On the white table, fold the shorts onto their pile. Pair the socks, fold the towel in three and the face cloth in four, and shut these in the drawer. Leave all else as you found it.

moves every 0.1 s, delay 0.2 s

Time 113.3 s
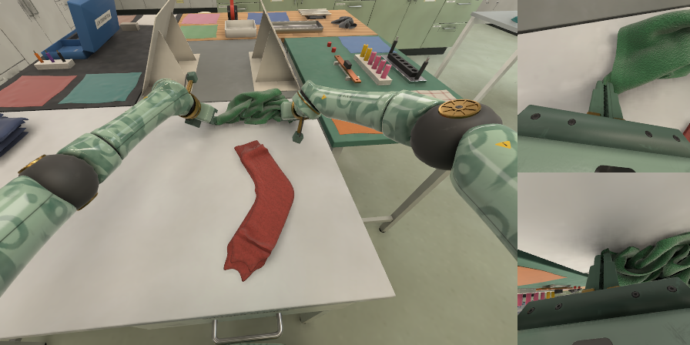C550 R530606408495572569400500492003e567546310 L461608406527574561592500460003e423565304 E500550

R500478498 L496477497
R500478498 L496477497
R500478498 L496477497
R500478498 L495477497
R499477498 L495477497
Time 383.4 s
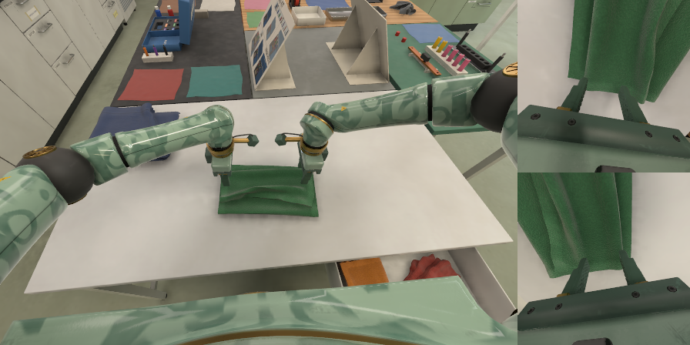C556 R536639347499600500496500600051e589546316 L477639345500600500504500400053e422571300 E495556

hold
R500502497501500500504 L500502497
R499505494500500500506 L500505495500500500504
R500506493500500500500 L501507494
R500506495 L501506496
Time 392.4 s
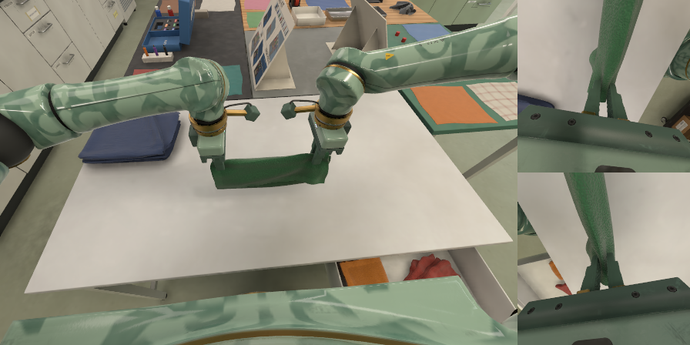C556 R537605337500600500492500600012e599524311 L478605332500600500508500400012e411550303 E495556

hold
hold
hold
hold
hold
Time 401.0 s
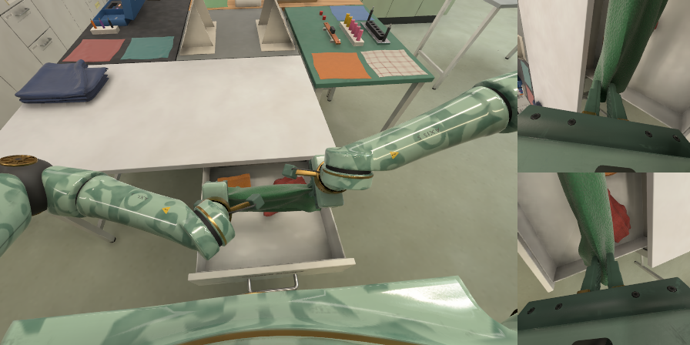C556 R537622324497594534493466594012e600535311 L478623319495575566506567426012e410571295 E495556

hold
hold
hold
hold
hold
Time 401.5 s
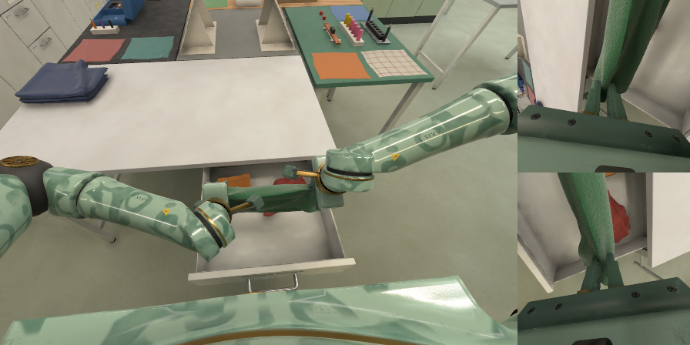C556 R537623324497594534493466594012e601535311 L478623319495574567506567426012e410571295 E495556

hold
hold
hold
hold
hold
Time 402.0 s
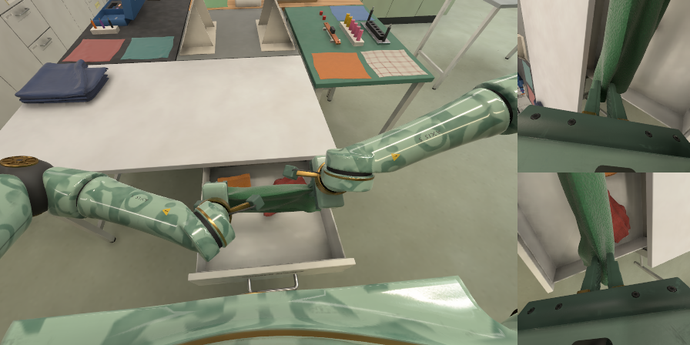C556 R537623324497594534493466594012e601535311 L478623319495575566506567426012e410571295 E495556

hold
hold
hold
hold
hold
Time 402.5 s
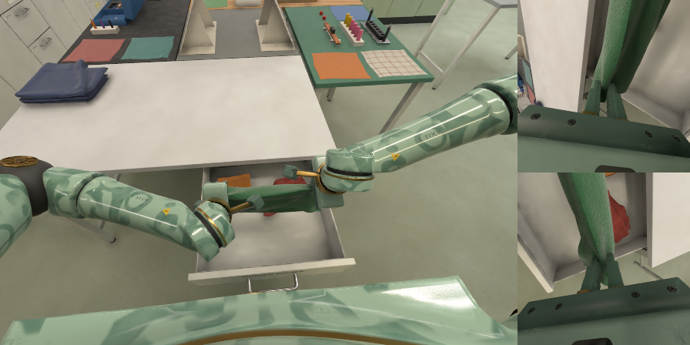C556 R537623324497594534493466594012e601535311 L478623319495575566506567426012e410571295 E495556

hold
hold
hold
hold
R501506489497500499500 L501505490494500500500
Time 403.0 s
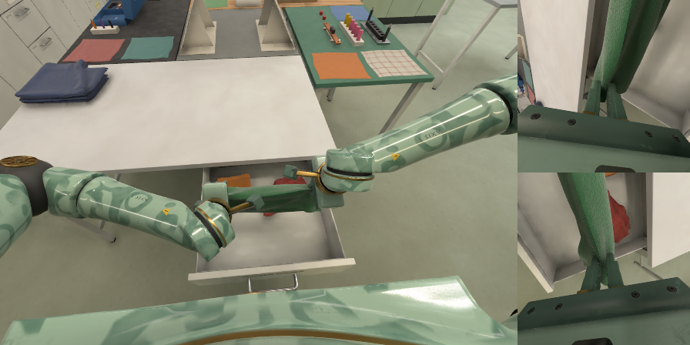C556 R537623324497594534493466594012e601535311 L478623319495575566506567426012e410571295 E495556

R502512479493500499500 L501511480487500499500
R502513477491500499500 L502513476485500499500
R501513478491500499500 L501513478484500499500
R501514479491500499500 L501514480484500499500
R502514480490500500500 L501514481484500499500
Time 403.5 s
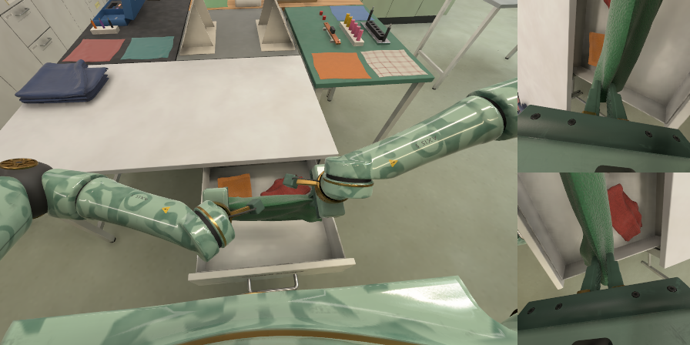C556 R537627316499597524492476597012e600539311 L478627311496585552507552415012e410572294 E495556

R502513482490500500500 L501514482485500499500
R502513483491500499500e497507501 L501514483485500499500
R501514485492500499500e495507502 L501515484486500499500
R501514486493500499500 L501515486487500499500
R501513486494500500500 L501515487488500499500
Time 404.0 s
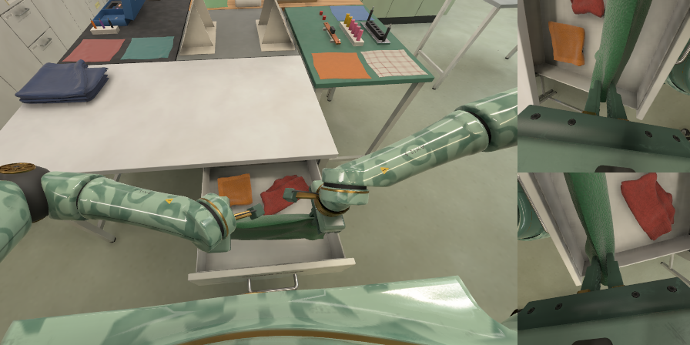C556 R538635307500600509492491599011e600543311 L479635302498596528507528404012e409573293 E495556

R501513486494500500500 L501515487488500499500
R501514487494500500500 L500515488488500499500
R501514489494500499500 L500515489488500499500
R501513492494500499500 L500516491488500499500
R500513494494500500500 L501516493488500499500
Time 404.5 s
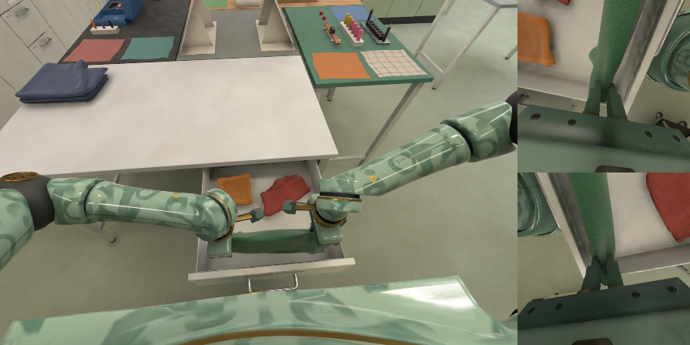C556 R539643299500600496492504600011e598550311 L480644295500600503508503400012e409577291 E495556

R500514495493500500500 L501516495489500499500
R501513497492500499500 L500516497491500499500
R501513498491500499500 L499515498491500499500
R500512499491500499500 L499514498491500500500
R500511502492500500500 L500513501492500500500
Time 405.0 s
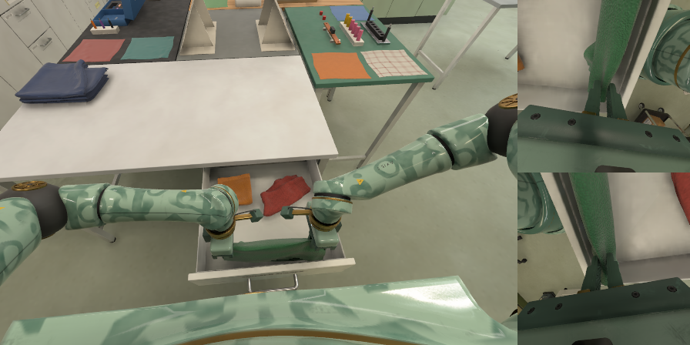C556 R539651297502598483492517598011e595555311 L480653292502598482508482402011e411581289 E495556

R500510506493500500500 L500511505493500500500
R499510510493499500500 L499510509493500500500
R499510513493499500500 L498509512494499499500
R499509514495500500500 L499509513496499500500
R499509513497500499500 L499509512497500500500
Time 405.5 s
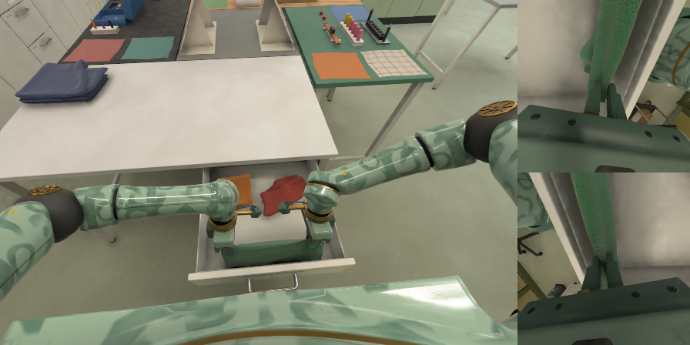C556 R539657300503595468492532594011e591559312 L480660295502595467508467406011e415583289 E495556

R500510513498499499500 L499509512498500500500
R499510514498499500500 L498509512499499500500
R499511514 L499510512499499500500
R500512513500499500500 L499511511500499501500
R500513513 L499511511
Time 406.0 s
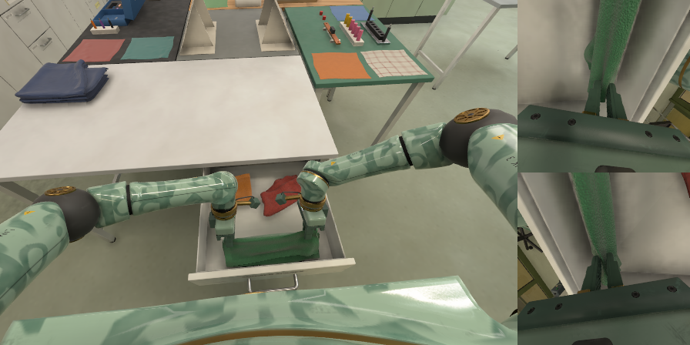C556 R538663307503593463491537592011e586563312 L479665302503593463509462408011e420585290 E495556

R499514512500499501500 L499511511
R499514513502499501500 L499512511502499501500
R500513512504499501500 L499511510504498501500
R500513512505498500500 L499511509505499501500
R499512510505498500500 L499510508505499500500
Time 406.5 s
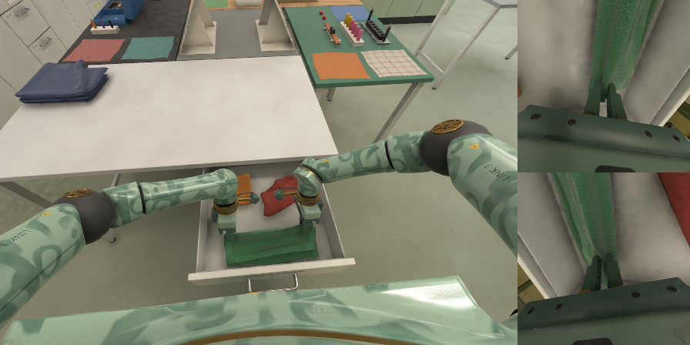C556 R538670314503593464490537593011e582567312 L479671307503593463511463408011e425587290 E495556

R500507506 L499506505
hold
hold
hold
hold
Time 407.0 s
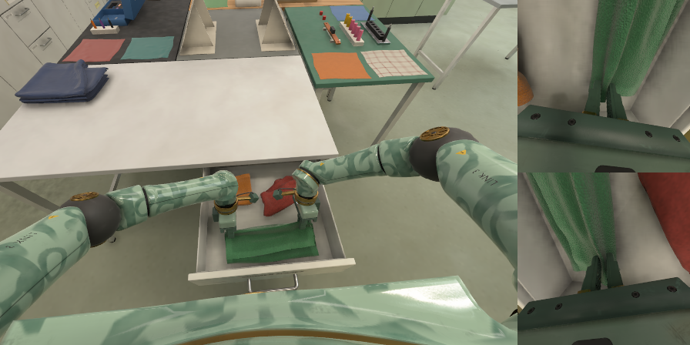C556 R537675318503595469488531594011e579570311 L478675311503595469512469406011e426588289 E495556

hold
hold
R501499500
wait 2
R501498501506500501500 L500497501508500501500
R500496502512500501500 L500493502515500502500
R500495502514500501500 L500492502518500502500
R500496501514500501500 L499493502518500501500
R500496502514500501500e513499496 L500494502517500501500
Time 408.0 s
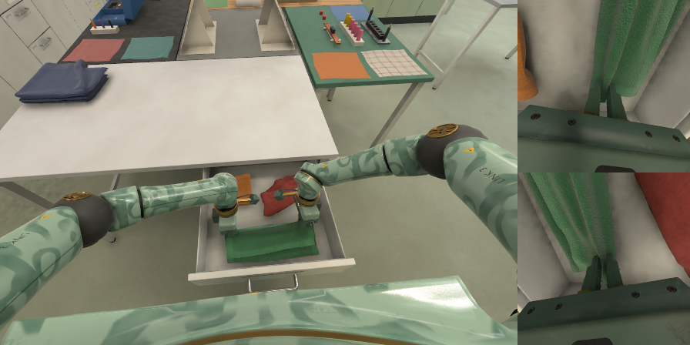C556 R538674319502598480488520597011e583567312 L478673311501599483513483402011e421587288 E495556

R500496502513500501500 L500495502517500501500
R500497501512500501500 L500496502516501501500
R500497501510500501500 L500496501515501501500
R500498501509500500500 L500496501515500501500
R500498501509500500500 L500497501515500501500
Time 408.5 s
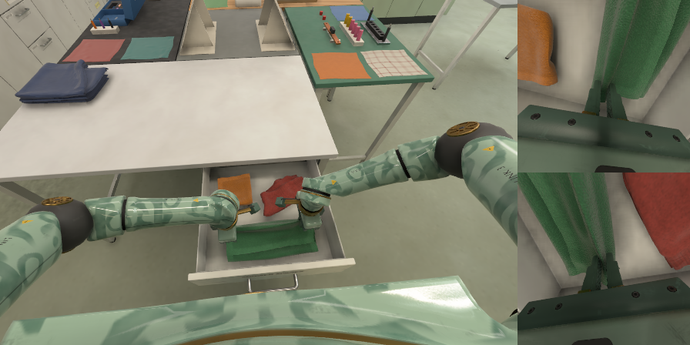C556 R537672320500600504487496599010e589566310 L478671313499599514512514402011e415588285 E495556

R500498501510500501500 L500498501514500502500
R499498501510500501500e501501499 L500497501514500501500
R497499500510499501500e485490511 L500497500515500501500
R499498500508500500500e472480519 L500497500514500501500
R501498501505500500500e478483514 L500498500508500500500
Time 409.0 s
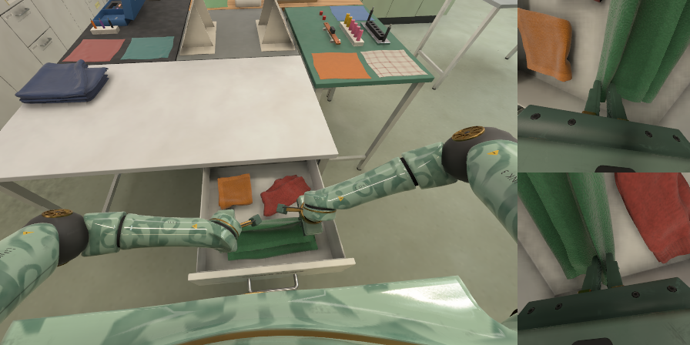C556 R537671321499598522488478597010e588566311 L478669313497591541512541409011e413592280 E495556

Re491492505 L500499500503500500500
hold
hold
hold
hold
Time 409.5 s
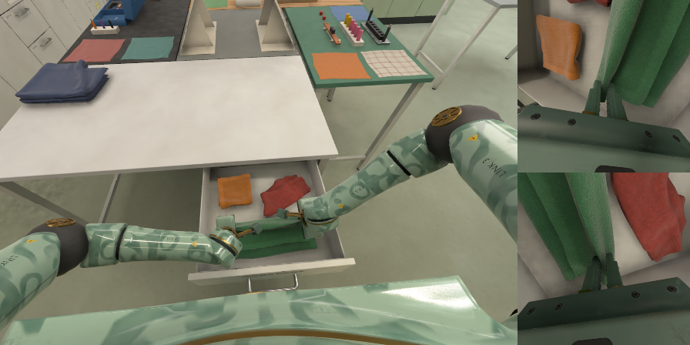C556 R537671321498596528487472595010e582561314 L478669313496586550512550414011e414593278 E495556

L500500500
hold
hold
R499499506e503501499 L499499506499500500500
R499498512499500500500e506503498 L499498512
R499498512e507503497 L500498512499500500500
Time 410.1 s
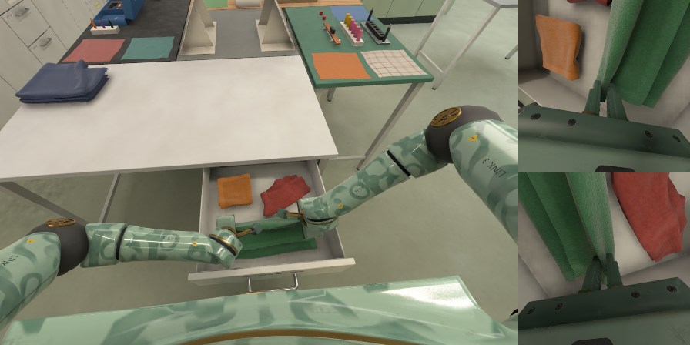C556 R537671321498596528487472595010e582561314 L478669314496587550512550414011e414593278 E495556

R499499509e505502498 L500498509498500500500
R500499506e503502498 L499499505
R500500503500500500500e504503497 L499500502498500500500
R500502498499500500500e504506496 L500502498497500500500
R501505493498500500500e504508496 L501505494496500500500
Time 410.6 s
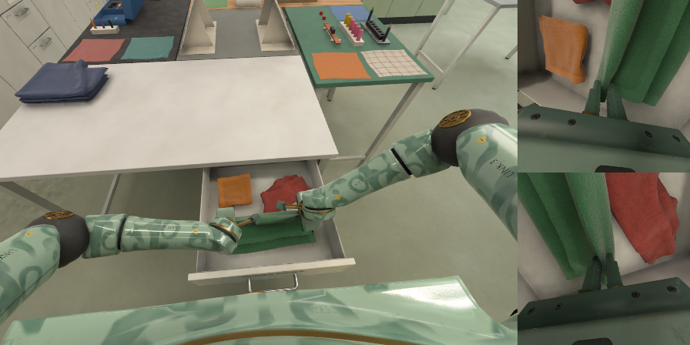C556 R537670326498596526487474596010e585562313 L478668319496588547512547413011e414591281 E495556

R501507491498500500500e504509495 L501507491496500500500
R501508490497500500500e503510495 L500508490495500499500
R501508490496500499500e500507497 L500509489492500499500
R501507490494500499500 L500509490490500499500
R500506491493500500500 L501507492489500499500
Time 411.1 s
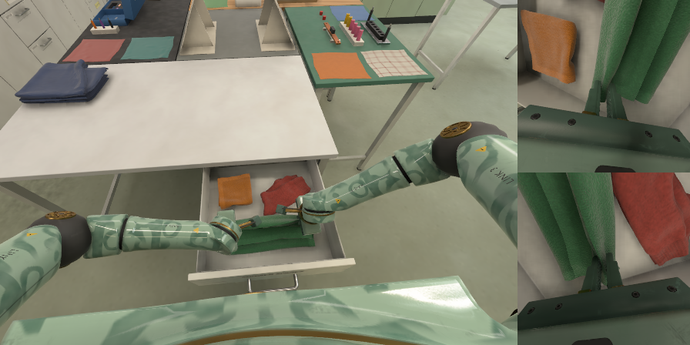C556 R537674323498598522487478597010e587566311 L478672315497592539512539409011e415591281 E495556

R500505492493500500500 L501507493488500499500
R500504494494500499500 L500506493489500500500
R500504495494500499500e500504498 L500506494490500500500e504496506
R501503495494500500500e503505496 L500506494491500500500e504496506
R502503495494500500500e502504497 L500506495491500500500
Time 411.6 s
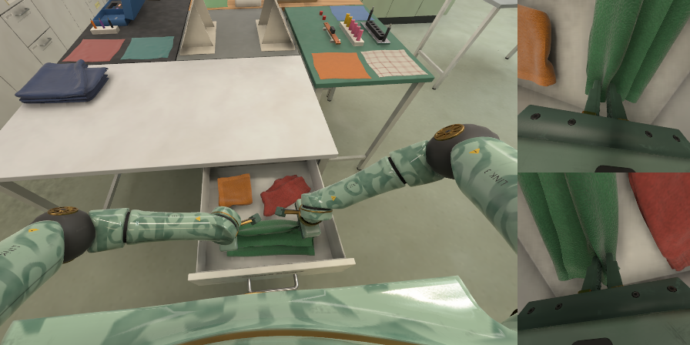C556 R537677318500600509487491599010e585568310 L479676311499598519513519403011e417590284 E495556

R501503496495500499500 L499505496490500499500
R501503496495500499500 L499504496491500499500
L499503497494500500500
hold
hold
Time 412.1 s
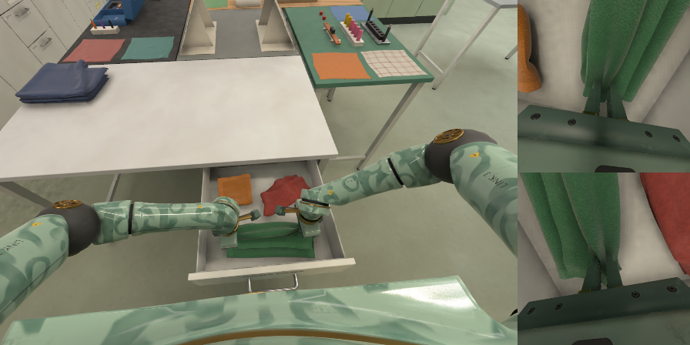C556 R538678317500600501487499599010e586570310 L479678309500600505513505401012e418589285 E495556

R500498500499502499500 L499499501498502500500
R500496501499504499500 L499496503496504500500
R500497503 L499498505
R500499505 L499500508
R500500506 L499501509
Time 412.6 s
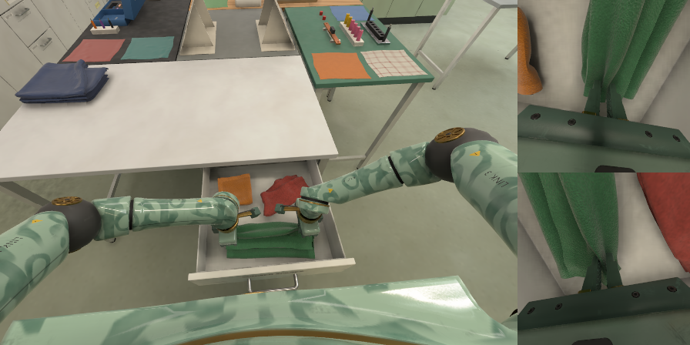C556 R537677317500600500490500600010e585569310 L479677310501600500510500400011e419588286 E495556

R500501506 L498501509
R500501506 L498501510
R500501506 L499502509
R500501505 L499503508
R500502504 L499503507
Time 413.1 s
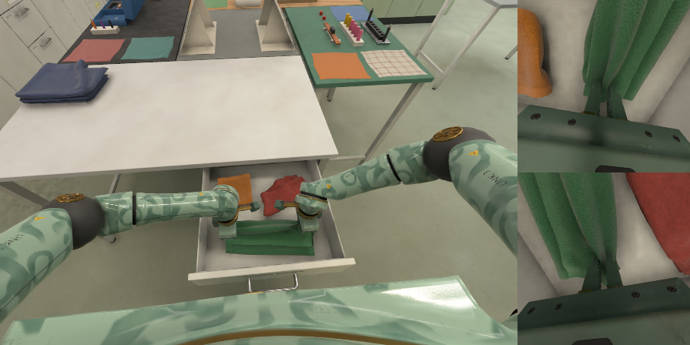C556 R537677320500600500490500600010e584569311 L478677315501600500509500400011e421587288 E495556

R500502503 L498503506
R500502503 L498504505
hold
L499503501500500501500
hold
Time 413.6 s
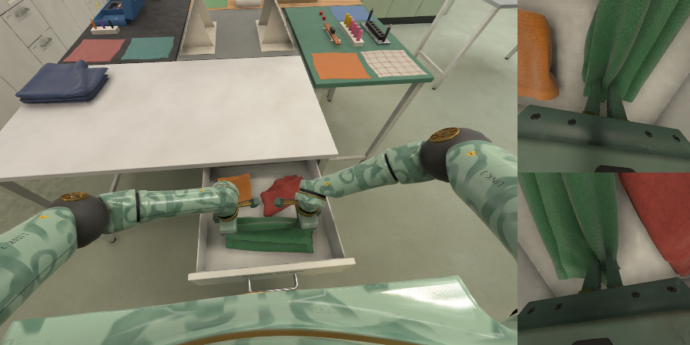C556 R537678322500600500490501600010e584570311 L478678318501600500509500400011e422587289 E495556

hold
R500491499501500500500 L498493497502500501500
R500482496502500500500 L499484494504499501500
R501478494502500500500 L500480492505499500500
R501478493502499500500 L500478491505499500500
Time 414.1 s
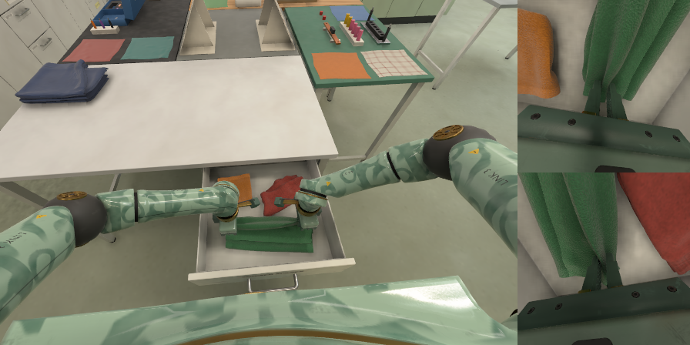C556 R537674321500600501490499600010e586567311 L478674316500600502510502401011e420586288 E495556

R500477491 L500478489
R500476489499500500500 L500478488
R501476488498501500500 L501478487
R501477487498500500500 L501479486
R501480486498500500500 L501482486
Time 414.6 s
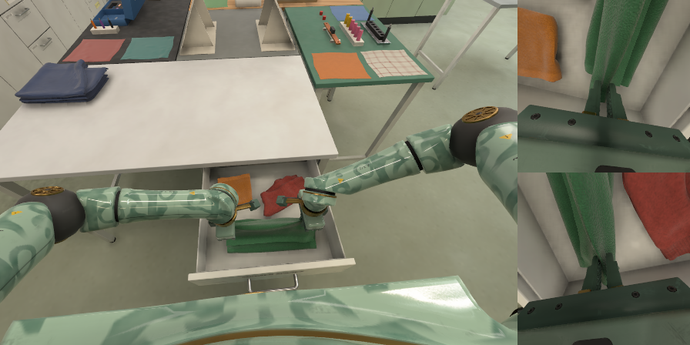C556 R538663317500600502490498599010e590560312 L478664311500600507511507401011e414583289 E495556

R501484485498500500500 L501486486
R501489485497500499500 L501491485499501500500
R501492484497500499500 L501494483498500500500
R501494482496500500500 L501495482497500500500
R501495481496500500500 L502496481497500500500
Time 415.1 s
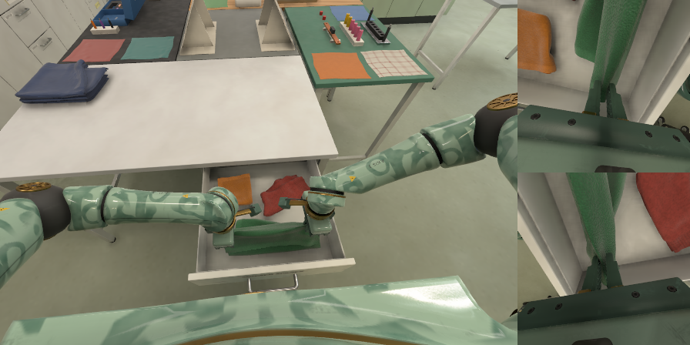C556 R538654308501600498490502599010e594554312 L479656302500600506510506401011e410580289 E495556

R502495482496500500500 L502497482498500500500
R502496485496500499500e500497501 L501498483498500500500
R501497488496500499500e498498502 L500498488497500500500
R500499492497500500500e499499501 L500499492e501498502
R500503496498500500500e499502500 L500503496499500500500
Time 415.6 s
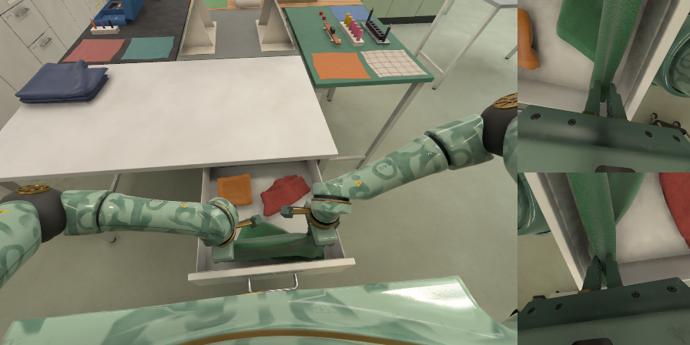C556 R539652300501600492490508599010e595554311 L480654294500600502510502401011e410581288 E495556

R500507499 L500508499
R500510501 L500512500
R500512503 L500512502
R500512506504500500500 L500511506505500500500
R499510509508500501500 L500508509510500501500
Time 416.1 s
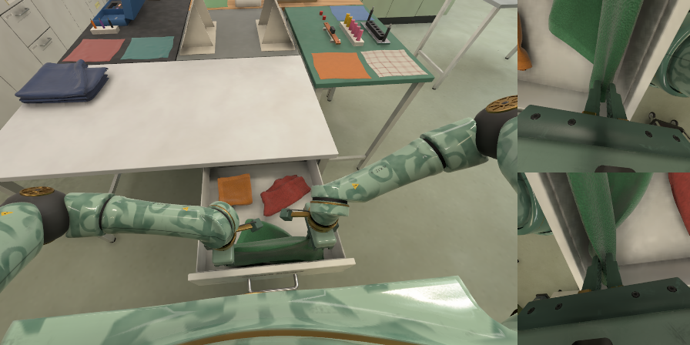C556 R539656299501599489490511599010e594556311 L480658293500600500510500401011e411582288 E495556

R499508512509500501500 L499506511512500501500
R499508514509500501500 L499505513512500501500
R499508515508500501500 L499505514512500501500
R499507514507500500500 L499505513512500501500
R499507514507500500500 L499504513512500500500
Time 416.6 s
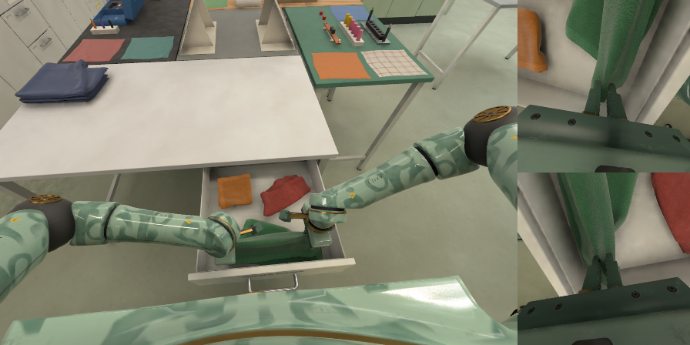C556 R538661305500600503490497599010e593559311 L479662299498598518510518402011e411585286 E495556

R499507513507499501500 L499503512512500500500
R499507511506499501500 L499504510513500501500
R499507507506500500495 L500504507512500501500
R499508502504500500500 L500506502508500500500
R501510498 L500507497505500500500
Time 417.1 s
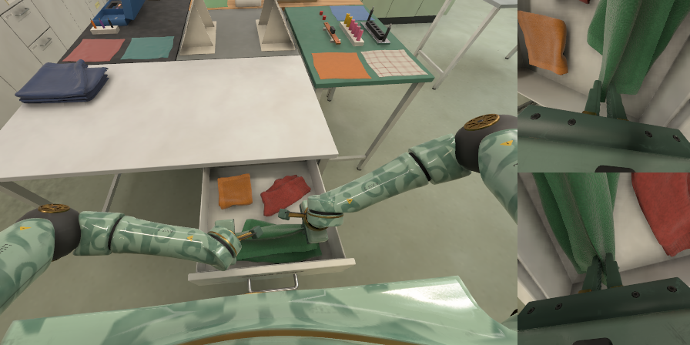C556 R538665312499599515489485598009e592562310 L479665305497592540510540409011e413588283 E495556

R501511494 L501508493
R501511493 L501509491502500500500
R501511493 L500510491500500500500
R500510494499500500500 L500511492497500500500
R500509494498500500500 L500513492496499500500
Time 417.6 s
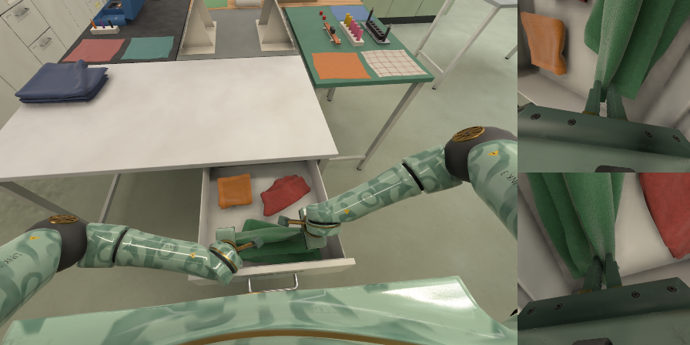C556 R538671311499599517489483598009e591567309 L479669303497589546510546412011e414592280 E495556

R500508494498500500500 L500513492497499499500e504502500
R500505496 L500508494
hold
hold
L500502498
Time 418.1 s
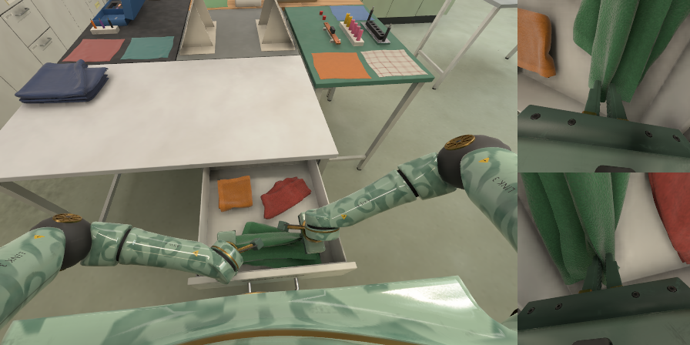C556 R538675308499599514489486598009e590571307 L479673300497592539511539408011e415592280 E495556

L500502499501500500500
R500496502498501500500 L499498503497500500500
R500492504496501500500e498489506 L498493508491501500500
R500488505495501500500 L499489510487501499500
R499486504496501499500 L499486509486501499500
R500484503496501499500 L499483506489501500500
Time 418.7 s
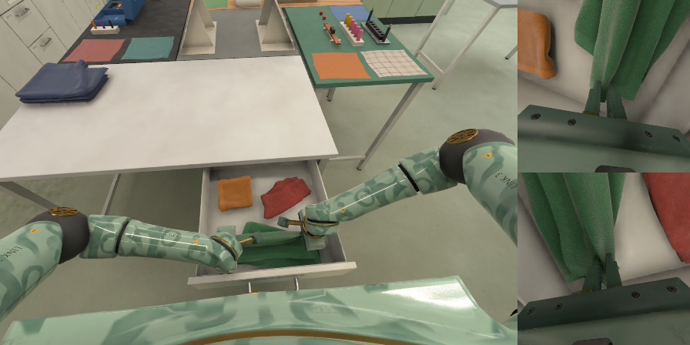C556 R538672310499600509490491599009e590567309 L479671303498596528510528404011e414588284 E495556

R500482502496501500500 L500480505492501500500
R500478502496501500500 L500479504493500500500
R500475502495500499500 L500477504493500499500
R500473502495500499500 L500475504493501499500
R499472502496501500500 L499474503493501500500
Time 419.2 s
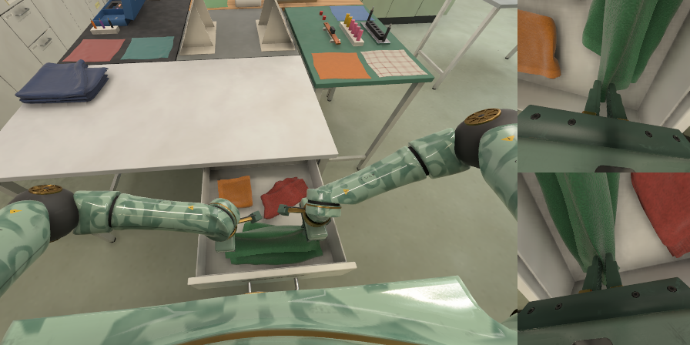C556 R538661311500600502491498600009e592558312 L479660306500599512509512401011e412580290 E495556

R500471502496501500500 L499473503493500500500
R500471502496501499500 L500473503493500500500
R500471503497500499500 L500472504
R499471504 L499472505
R499471504 L499471505
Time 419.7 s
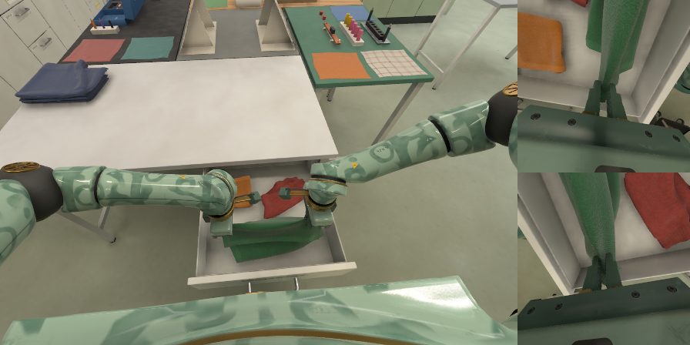C556 R538647312501600496492504600009e595549313 L479647308500600501508501400011e410573294 E495556

R500470504 L500470505
R500469505 L500469505
R500468505 L499468504
R499467505 L499467504
R499469504e504479497 L500469504
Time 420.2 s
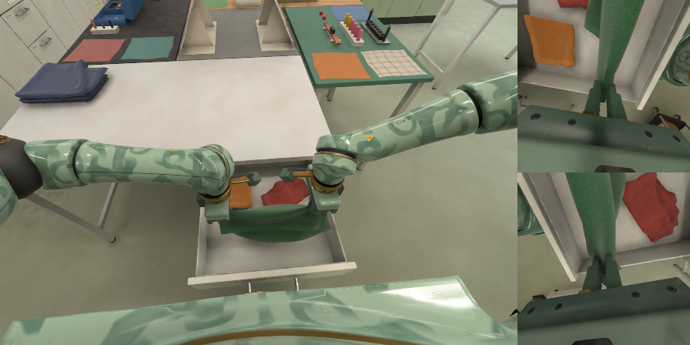C556 R538629315501600495492505600009e599536312 L478629310500600501508500400011e408560299 E495556

R500481503e502486498 L500481503
Re499495500 L500493501
R500499500
hold
hold
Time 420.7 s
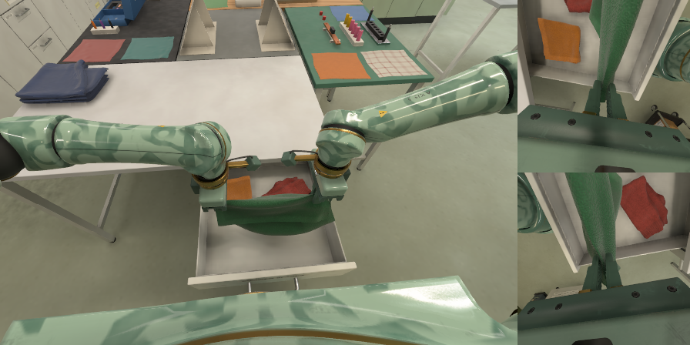C556 R537620316501600495492505600009e599530311 L478620312500600500508500400011e408554300 E495556

R500500499
L501500499
R500500499
R501500499
hold
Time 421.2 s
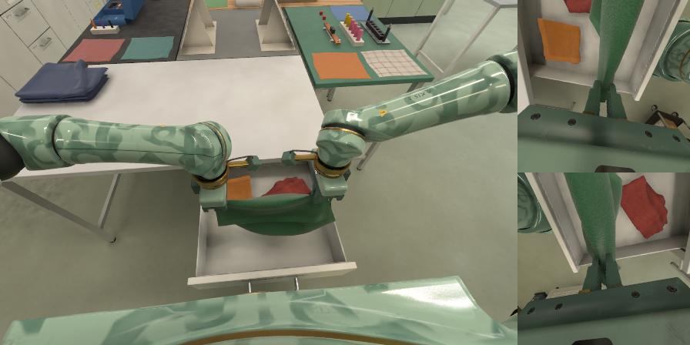C556 R537620316501600495492505600009e599530311 L478620312500600500508500400011e408554301 E495556

hold
hold
hold
hold
hold
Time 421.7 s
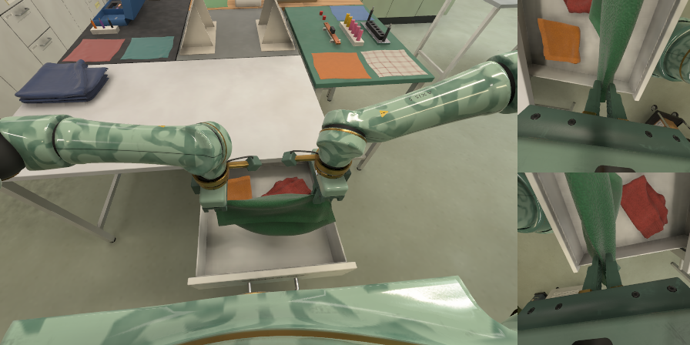C556 R538620316501600495492505600009e600530311 L478620312500600500508500400011e408554301 E495556

hold
hold
hold
hold
hold
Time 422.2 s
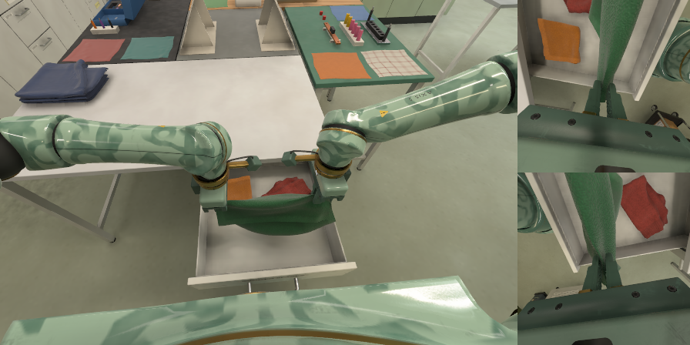C556 R538620316501600495492505600009e600530311 L478620312500600500508500400011e408554301 E495556

hold
hold
R497497496499501503500 L503479497
R494494493499501507500 L507459494
R493493491499500508500 L508453493
R494493491499500508500 L508456493
